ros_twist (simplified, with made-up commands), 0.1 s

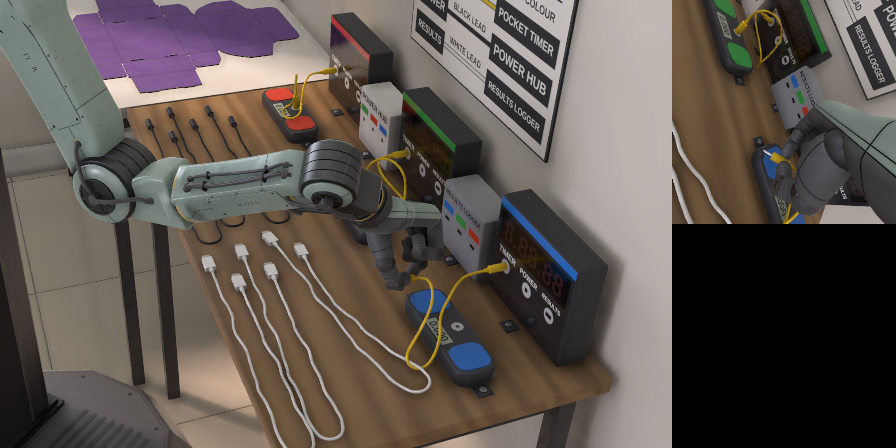R 665 136 848, 34 -5 -94, 19 98 2, 0, tips 22 42 128, 25 66 131, 8 55 76, -14 52 67. Base. Camera 1005 -902 1702, -34 75 -57, 90 43 4

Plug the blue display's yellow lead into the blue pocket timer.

twist: {linear: {x: 0.099, y: -0.006, z: 0.029}, angular: {x: 0.00, y: -0.96, z: 0.82}}
gripper: {position: 0.000}
thumb: {thumb_x: 0.003, thumb_y: 0.020, thumb_z: -0.015}
index: {index_x: 0.004, index_y: -0.015, index_z: -0.015}
middle: {middle_x: 0.000, middle_y: 0.000, middle_z: 0.000}
ring: {ring_x: 0.000, ring_y: 0.000, ring_z: 0.000}
cmd_vel: {linear: {x: 0.000, y: 0.000}, angular: {z: 0.00}}
